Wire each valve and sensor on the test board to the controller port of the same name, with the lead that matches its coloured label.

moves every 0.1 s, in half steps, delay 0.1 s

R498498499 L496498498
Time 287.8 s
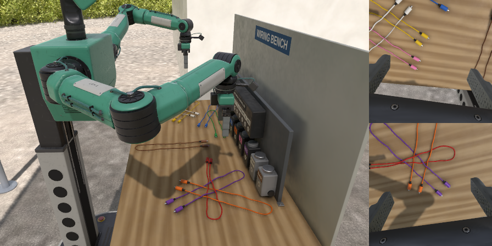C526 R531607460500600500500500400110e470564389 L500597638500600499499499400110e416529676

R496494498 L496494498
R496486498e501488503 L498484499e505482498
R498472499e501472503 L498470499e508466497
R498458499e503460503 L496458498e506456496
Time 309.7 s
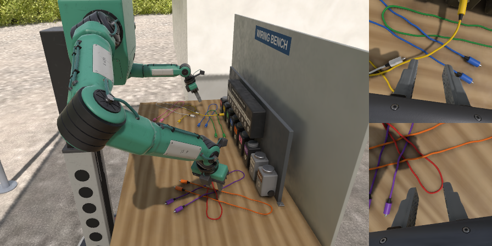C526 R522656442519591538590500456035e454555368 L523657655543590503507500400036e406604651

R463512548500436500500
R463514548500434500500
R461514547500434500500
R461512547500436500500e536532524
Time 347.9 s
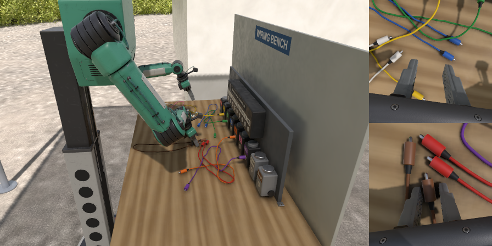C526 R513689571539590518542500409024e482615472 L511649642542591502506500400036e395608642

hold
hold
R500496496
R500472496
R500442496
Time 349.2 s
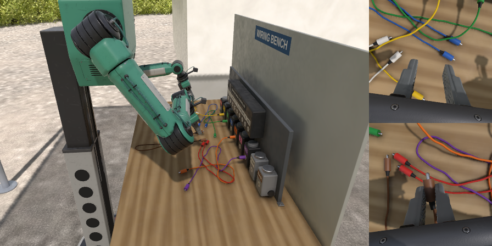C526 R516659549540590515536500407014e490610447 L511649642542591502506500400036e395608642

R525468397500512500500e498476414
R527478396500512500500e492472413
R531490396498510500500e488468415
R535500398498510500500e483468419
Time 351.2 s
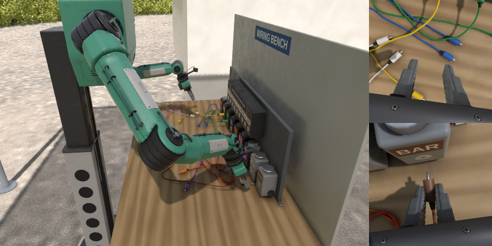C526 R561678469543590504508500400014e483591401 L511649642542591502506500400036e395608642

hold
hold
hold
hold
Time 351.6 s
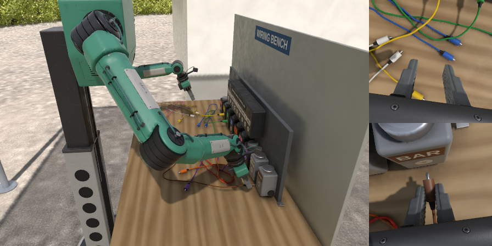C526 R562678469543590504507500400014e483591402 L511649642542591502506500400036e395608642

R508500503
R516502505
R518500503
R516498501
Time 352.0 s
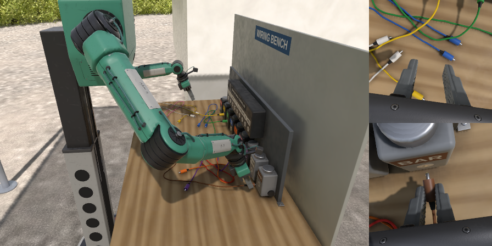C526 R564679470543590504507500400014e484592403 L511649642542591502506500400036e395608642

R516498501
R518498501
R530494502
R542494503500500496500
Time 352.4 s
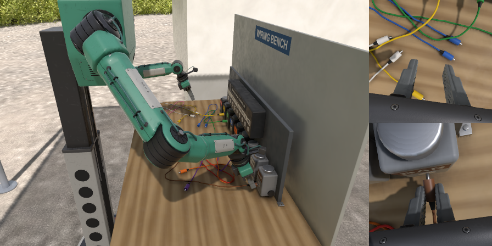C526 R566679470542591503507500400014e486592405 L511649642543590502506500400036e395608642

R538494503
R532494500
R524496500
R516496499
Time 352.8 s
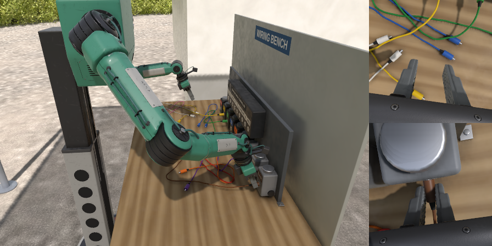C526 R568679471540592503507500400014e488592407 L511649642543590502506500400036e396608642

R506498498
R496498500
R494498500
hold
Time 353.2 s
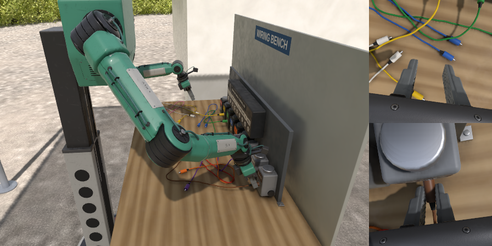C526 R568679471542591503507500400014e486592406 L511649642542591502506500400036e396608642

hold
R496498500500500498522
hold
hold
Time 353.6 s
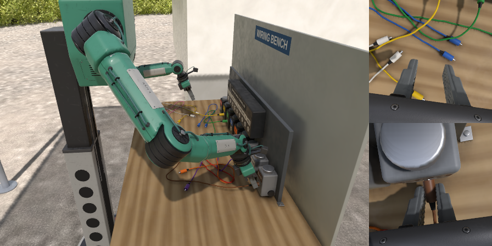C526 R568679471543590503507500400027e486592406 L511649642542591502506500400036e395608642

hold
R490488499 L507502488500512500500
R476468498e495484478 L520510469500534500500
R460450491e487474461 L531516454500554500500
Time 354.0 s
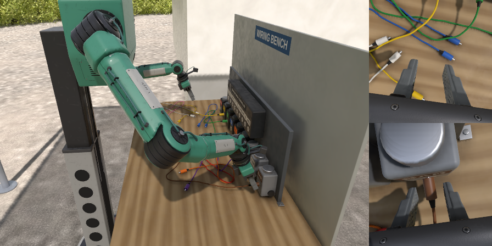C526 R567678470543590503507500400036e485592405 L512649641542591501503500400036e396608642

R447436478e476466446 L536518444500564500500
R438440462 L538518442500568500500
R440450442 L540518441500570500500
R445464426 L540518441500568500500
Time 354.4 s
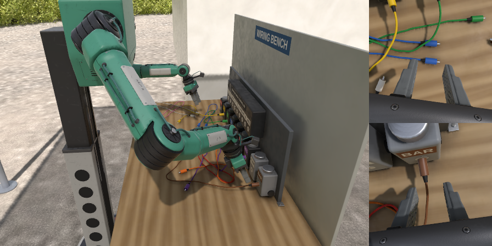C526 R557666466543590503507500400036e480585394 L520654630538591483459500409036e406604651

R447470418 L540518439498568500500e584502506
R447474416 L538518440498568500500e587508494
R447474416 L538520440500570500500
R447474418 L538520440500570500500
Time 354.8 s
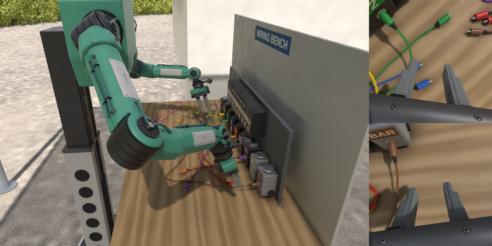C526 R545659449543590503507500400036e468573379 L529658617525591466419500441036e424604654

R447474418 L540520443500568500500
R449474418 L538532444500566500500
R449474418 L536548448500562500500
R455476427 L525556462500544498500
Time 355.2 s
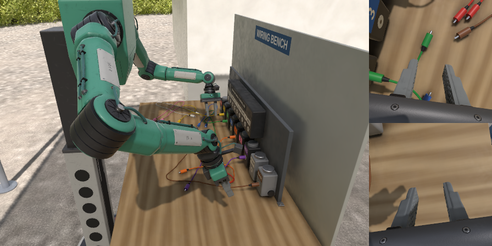C526 R534654431543590503507500400036e456558369 L538664604504591458401500489036e445605648

R462480441 L511554483500522498500
R472484462 L498540498
R485492485 L498518502
hold
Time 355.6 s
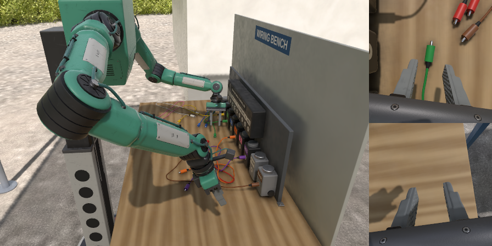C526 R526650418543590503507500400036e448545364 L541676599496591458401500510036e454607641

L500498502500500500500
R500498500
L498510496
L497534486
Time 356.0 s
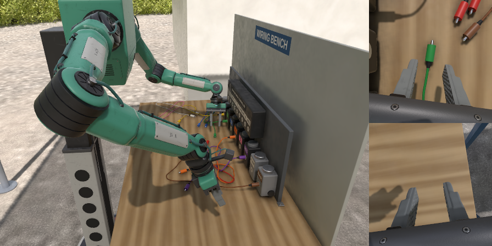C526 R526650418543590503507500400036e447545364 L542676599496591458401500511036e455607641

L497544480
R498498502 L499538482
L499532486500498500500
L497528488
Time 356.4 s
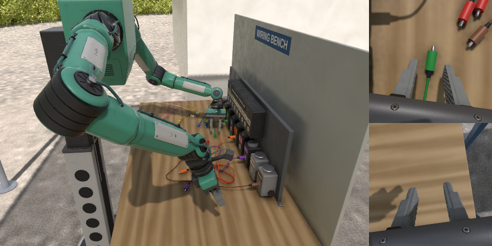C526 R526650417543590503507500400036e447545364 L542684595495591458401500511036e456610636

L497520492500500500464
L496508496
L498500500
hold
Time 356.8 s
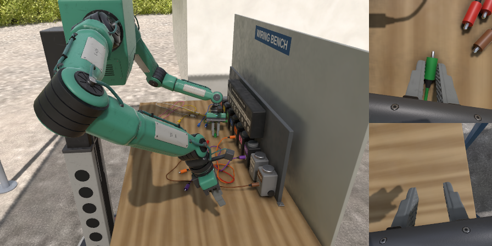C526 R526650417543590503507500400036e447545364 L541689593495591458400500510015e457611634

L498484502
L498456502
L498426498500492500500
L499404492500482500500
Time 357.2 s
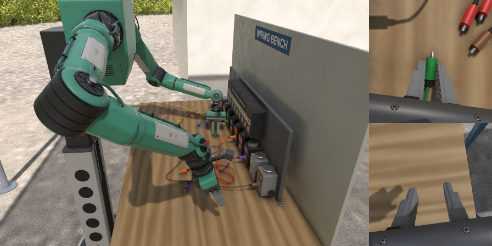C526 R526650417543590503507500400036e447545364 L541685593496591458400500510015e456610636

L499404482498466500500
L498422472498448500500e462512503
L498438466500436500500
L500448466500432500500
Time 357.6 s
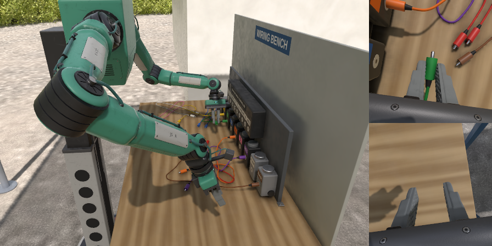C526 R526650418543590503507500400036e447545364 L541666590507591458401500484015e449610640

L500452466500432498500
L498454466500432500500
L498454466500432500500e480534445
L500452466500432500500
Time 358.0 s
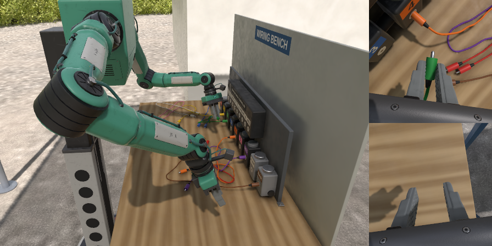C526 R526650417543590503507500400036e447545364 L542655582526591467421500438015e442615635

L500454466500432500500
L498454466500432500500
L502454468500432500500
L508456468500434500500
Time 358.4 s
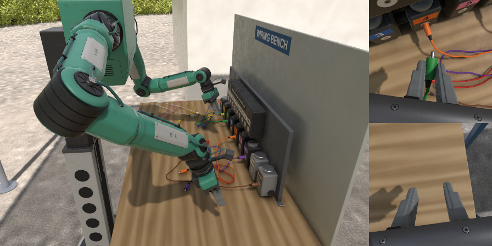C526 R526650417543590503507500400036e447545364 L542645574539591484462500408015e439623620

L522468475500444498500
L543486485502458500500
L555504494500476500500
L554512502500490500500
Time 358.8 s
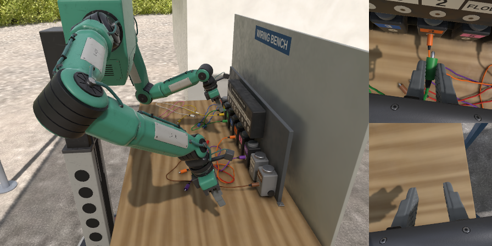C526 R526650417543590503507500400036e448545364 L547638569542591501503500400015e446626603

L536510504
L514504503
hold
hold
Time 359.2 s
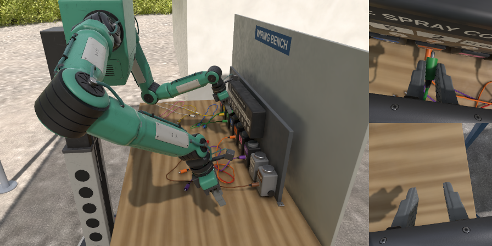C526 R526650418543590503507500400036e448545364 L556641569542591503507500400015e452624600

L496498502
hold
hold
L498500506
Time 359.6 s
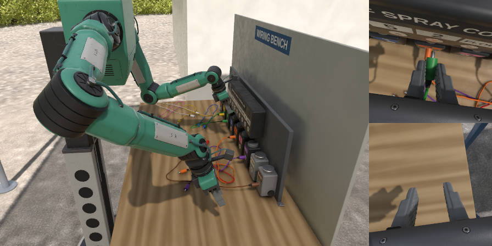C526 R526650417543590503507500400036e447545364 L556641569542591503507500400015e452624600

hold
hold
hold
L506498502
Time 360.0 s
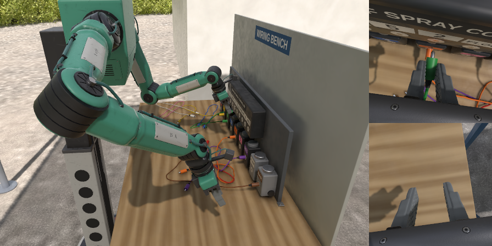C526 R526650417543590503507500400036e447545364 L556641569542591503507500400015e452624600

L514498503
L516498503
L514496503
L516496503
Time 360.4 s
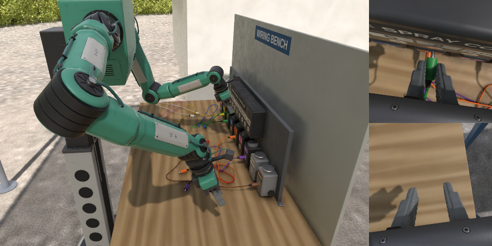C526 R526650417543590503507500400036e447545364 L559641569542591503507500400015e454624600

L518498503
L526498506
L536498506500500496500
L536498508
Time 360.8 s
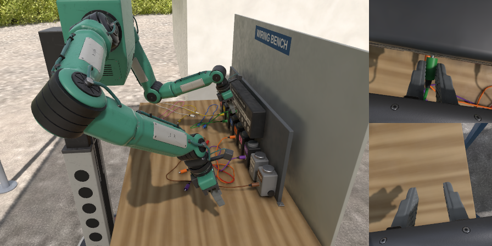C526 R525649417543590503507500400036e447545364 L561641569540591503507500400015e458623599

hold
L522498507
L514498507
L504498504
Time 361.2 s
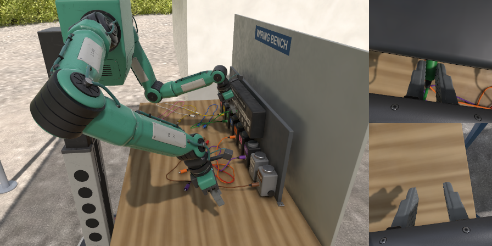C526 R525649417543590503507500400036e448545364 L562641569540592503506500400015e459622599

L496498504
L496498504
L496498504
hold
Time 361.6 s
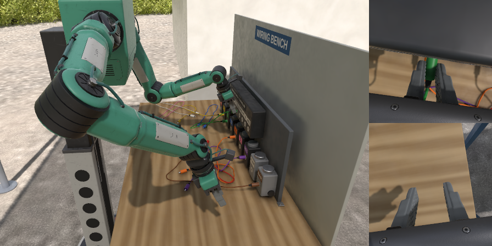C526 R526650417543590503507500400036e448545364 L562641569542591503507500400015e457623600

hold
L496498504500500500521
hold
hold
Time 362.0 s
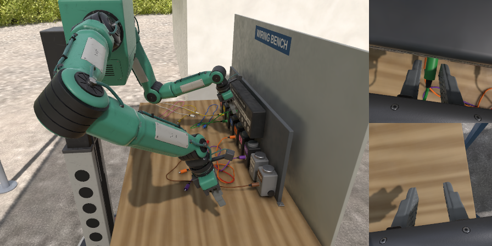C526 R526650417543590503507500400036e448545364 L561641570542591503506500400035e457623600

hold
R497498508500500500470 L496496500
R497492542500494500500 L482478499
R497484580500488500500 L466456502
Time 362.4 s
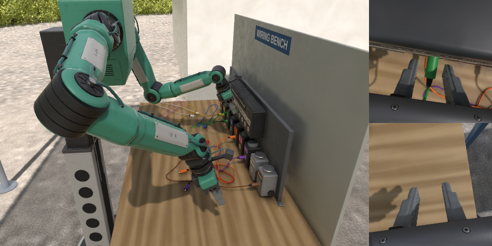C526 R526649419543590503508500400021e448545364 L561640570542591503507500400036e456623600

R495480600500486500500 L449444515
R493480610500486500500e539550521 L436444532
R492480614500484500500e543552523 L436464558
R495478612500484500500e544558529 L443486578
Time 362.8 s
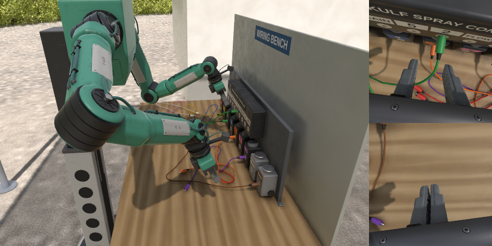C526 R525646441542590508518500402002e453553367 L549629574543590503506500400036e452624603

R495480610500484500500e548562535 L446502589
R495480612500484500500e553562542 L448508591
R495480612500484500500e557562548 L448510591
R495480610500486500500 L450514591
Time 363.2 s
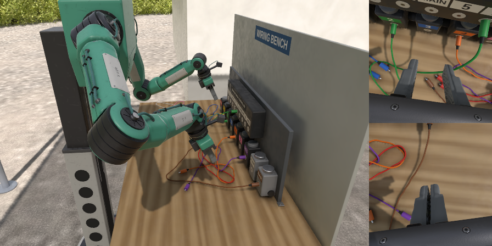C526 R524641464541590513530500405002e463566374 L538629592542591503506500400036e439624615

R495480610500486500500 L450522589500498500500
R493480608500484500500 L452528587
R493480610500484500500 L452532585
R495482610500484500500e565546580 L450536585500500500500e426482531
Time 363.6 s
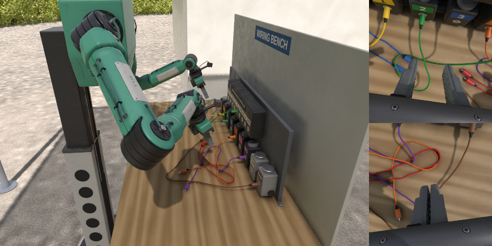C526 R523637488539590518541500409002e476580387 L528635612542591503507500400036e423622626

R497480610500484500500e567538585 L450538583
R495480608500486500500e560536588 L453536581
R493480608500486500500e556534594 L455536581
R495482608500484500500e552526596 L455534577
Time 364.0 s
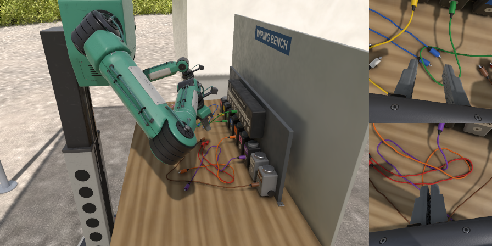C526 R523633512537591522551500414002e489589405 L518643630542591503507500400036e406617632

R495484608500484500500e550520598 L462528564
R493486608500484500500e544516599 L471522548
R493490608502484500500e537514601 L484512525
R495494608502484500500e531510600
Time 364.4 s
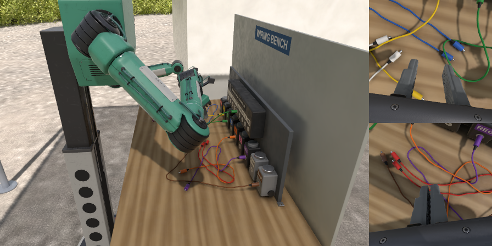C526 R522630536534591526561500421002e500594427 L511649643542591503507500400036e396612636

R495498606500484500500e527506600 L498498498
R495496606500484500500e523500600
R493498606502484500500e518498597
R493502606502486500500e512496597
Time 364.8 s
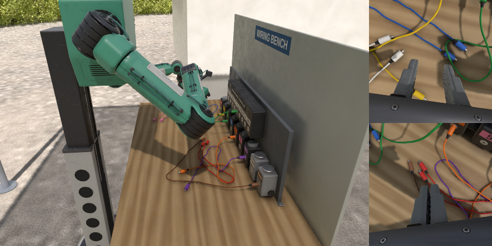C526 R521630560530591529570500429002e506595449 L511649643542591503507500400036e395612636

R494522596500486498500
R495546582500488498500
R495576550502492500500
R497596518502496500500 L498496496
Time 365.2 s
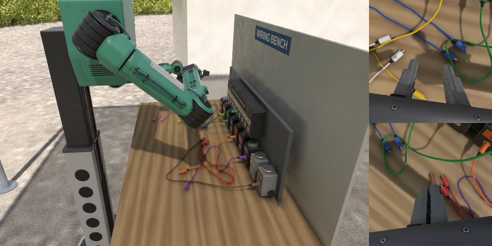C526 R520637581527591532577499436002e507596469 L511649643542591503507500400036e395612636

R498608500e472530502
R496608494e472528502
R496606494e470528506
R498596498e469524510
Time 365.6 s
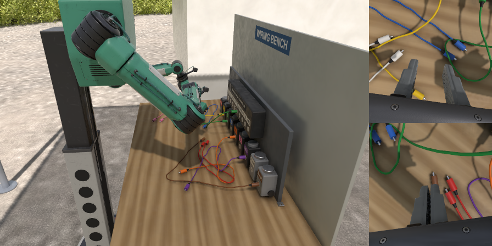C526 R520661582527591532577500437002e500602471 L511649643542591503507500400036e395612636

R498578498e475520510
R496554496e483514509
R498528496
hold
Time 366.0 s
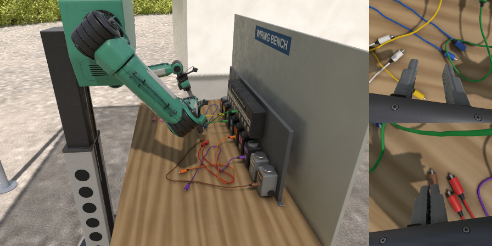C526 R520676582527591533577500436002e495606473 L511649643542591503507500400036e395612636

hold
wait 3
L498498494
hold
hold
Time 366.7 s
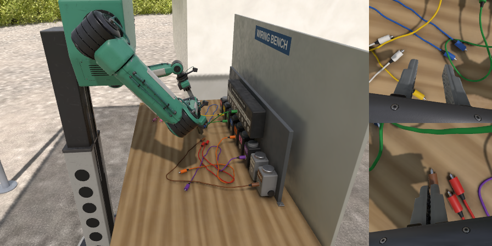C526 R520677582527591533577500436002e495607473 L511649643542591503507500400036e395612636

L498496498
hold
R498498498500500500528
hold
hold
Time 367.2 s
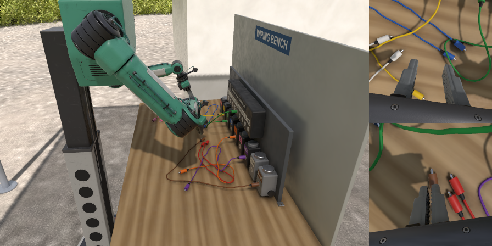C526 R520677582527591533577500436015e495607473 L511649642542591503507500400036e395612636

hold
R498500498
R502516498
R506538496500502500500
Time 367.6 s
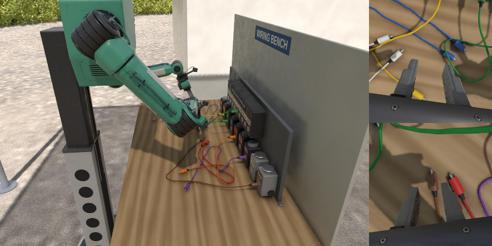C526 R520677582527591533577500436030e495607473 L511649642542591503507500400036e395612636

R508544499
R508536503500502500500
R506528504
R506526504
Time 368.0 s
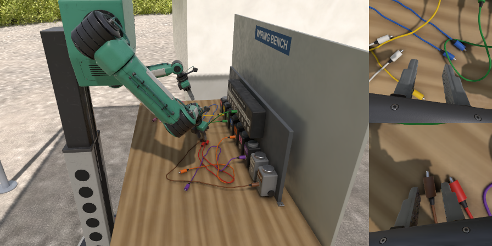C526 R522686582527591532576500435030e492608476 L511649642542591503507500400036e395612636

R504516504
hold
hold
R500498498500500498470
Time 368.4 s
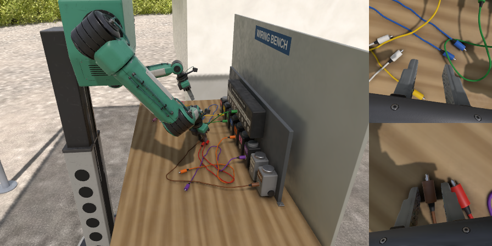C526 R523689583527591532576500435030e491609479 L511649642542591503507500400036e395612636

hold
hold
hold
hold
R498472498502504500500
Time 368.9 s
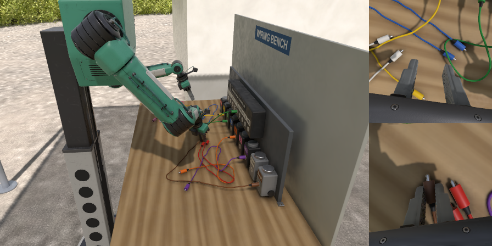C526 R523689583528591532576499435014e491609479 L511649642542591503507500400036e395612636

R498440498502506500500e519488485
R500412498500508500500e527480484
R498396500500510500500e527480488
R498390498500512500500e527480490
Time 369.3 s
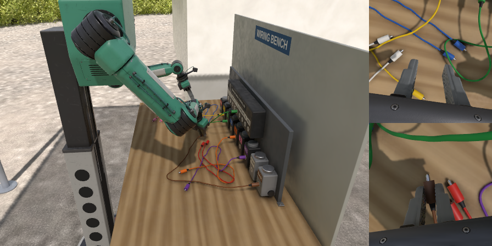C526 R523678583529590531574500432014e494607476 L511649642542591503507500400036e395612636

R498390496500512500500 L498498498
R499392486500516500500
R498396470500520500500
R499410448500528500500e516490473
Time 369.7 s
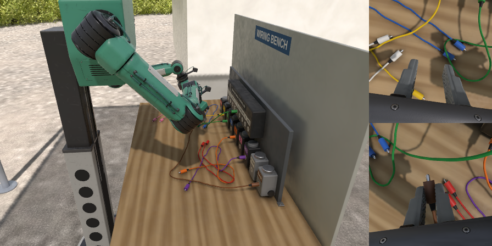C526 R523654582532590529567500426014e499603473 L511649642542591503507500400036e395612636

R499430428500534500500e509496462
R500452414500538500500e497504454
R500470408500538500500e489510449
R506482408498538500500e487512449
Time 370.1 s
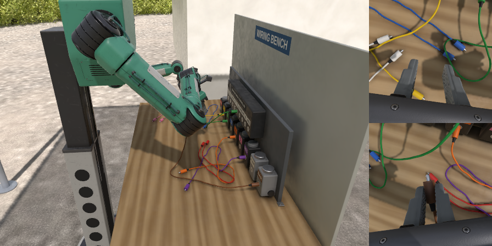C526 R523638568537590521547501412014e500602464 L511649642542591503507500400036e395612636

R518486411498538500500e489508453
R541492421500536500500e495500460
R569496434500534500500
R585504456500526500500
